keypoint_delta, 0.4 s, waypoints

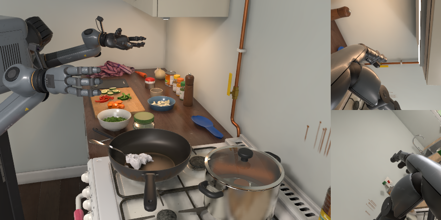R -166 241 773, 94 3 33, 33 -22 -92, 96, tips 17 -37 106, 32 130 106, 6 131 107, -21 131 104. L -138 247 1356, 58 -33 -75, -79 -44 -42, 96, tips 17 13 122, 29 -106 123, 6 -107 125, -13 -40 66. Camera 627, 1 40 92, 100 -3 0

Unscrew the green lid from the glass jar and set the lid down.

R499500500501499501501499501t500500500i500500500m500500500r500500500 L516544460523415588503475516t500500500r500500500
